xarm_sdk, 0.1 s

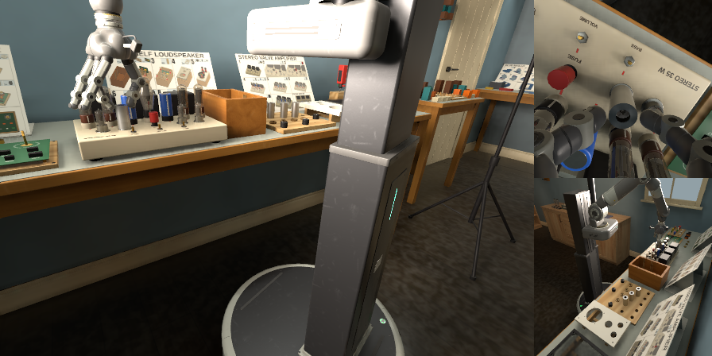R 512 281 957, -1 4 -100, -14 99 4, 36, tips 0 -31 176, 30 109 170, 0 29 178, -30 102 174. Base. Camera -289 625 1086, 57 -71 -41, -77 -64 4
arm.set_servo_cartesian([512.5, 280.6, 957.3, 177.7, -0.2, -171.8])
arm.set_gripper_position(201)
arm.move_thumb(0.0, -30.6, 175.7)
arm.move_index(30.3, 108.9, 169.7)
arm.move_middle(0.0, 28.7, 178.0)
arm.move_ring(-30.3, 102.2, 173.7)
base.move(0.0, 0.0, 0.0)

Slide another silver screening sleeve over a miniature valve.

arm.set_servo_cartesian([511.6, 280.3, 997.2, 177.7, -0.2, -171.8])
arm.set_gripper_position(309)
arm.move_thumb(0.0, -40.8, 175.5)
arm.move_index(30.3, 117.9, 162.7)
arm.move_middle(0.0, 38.5, 177.9)
arm.move_ring(-30.3, 120.2, 161.7)
base.move(0.2, -0.1, 0.0)
